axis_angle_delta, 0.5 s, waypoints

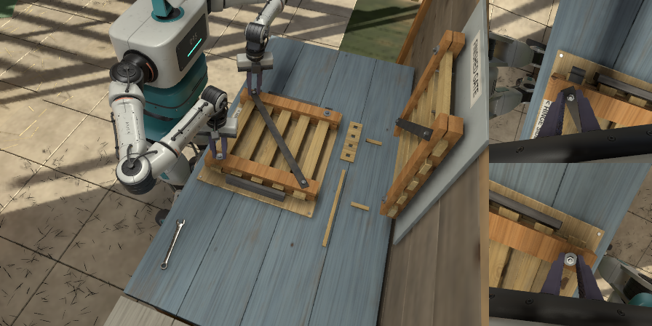R 316 -208 83, 0 0 -100, -97 -26 0, 23. L 314 133 83, 0 0 -100, 88 48 0, 23. Base. Camera 656 -842 1023, -21 54 -81, 93 37 0

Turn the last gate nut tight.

right position: -0.3 -1.1 3.7; rotation: -0.02 0.11 0.99 3.4
left position: -0.4 1.1 3.5; rotation: -0.02 -0.01 1.00 2.1
base: 0.0 0.0 0.0
